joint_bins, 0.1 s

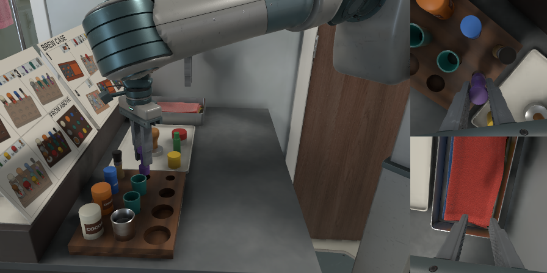R joints 78 -12 -87 34 79 -83 -3, 732 103 143, 0 0 -100, 75 -66 0, 39. L joints 27 84 -52 118 72 -71 -51, 398 509 93, 0 0 -100, 100 7 0, 28. Torso joints 795. Base. Camera -319 894 571, 68 -57 -46, -64 -77 1

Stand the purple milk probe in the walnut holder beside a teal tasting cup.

128 128 128 128 128 128 128 77 127 128 128 127 127 129 128 46 128 128 128 128
